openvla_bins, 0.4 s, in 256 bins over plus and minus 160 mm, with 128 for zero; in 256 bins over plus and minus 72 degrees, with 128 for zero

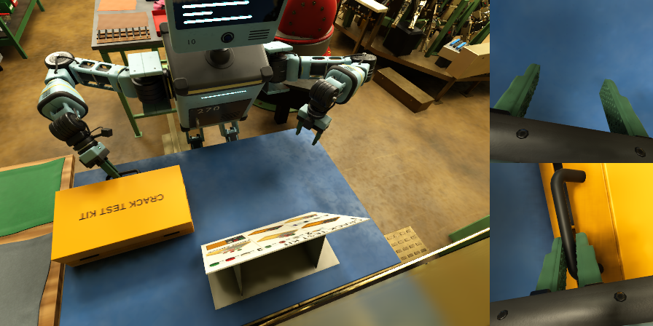R -441 45 826, 52 75 40, 30 28 -91, 12. L 243 -104 943, -6 59 80, 75 56 -36, 67. Base. Camera 812, 6 -60 -80

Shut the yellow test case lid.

128 129 131 128 128 128 21 128 128 128 128 128 128 155 128 128 128
